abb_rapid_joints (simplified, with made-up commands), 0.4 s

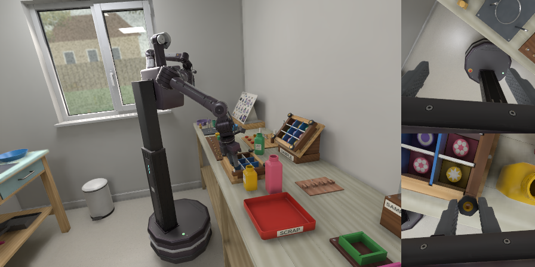R joints 81 142 -118 92 -47 13 -128, 18 -649 104, 21 -3 -98, -18 -98 0, 28. L joints -26 139 39 110 -74 41 144, 442 256 406, 0 0 -100, 0 -100 0, 110. Torso joints 862. Base. Camera -640 -1281 552, 57 76 -30, 78 -62 -10
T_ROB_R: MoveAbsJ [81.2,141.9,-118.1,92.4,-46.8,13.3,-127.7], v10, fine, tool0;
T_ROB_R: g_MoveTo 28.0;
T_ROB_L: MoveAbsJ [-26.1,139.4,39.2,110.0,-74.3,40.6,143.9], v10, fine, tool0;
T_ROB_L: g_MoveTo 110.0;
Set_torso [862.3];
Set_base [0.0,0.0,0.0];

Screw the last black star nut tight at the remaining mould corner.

T_ROB_R: MoveAbsJ [80.9,141.6,-119.0,92.2,-45.6,13.5,-127.3], v20, fine, tool0;
T_ROB_R: g_MoveTo 17.3;
T_ROB_L: MoveAbsJ [-26.0,139.3,39.2,110.1,-74.3,40.6,143.8], v10, fine, tool0;
Set_base [0.0,-0.1,0.0];
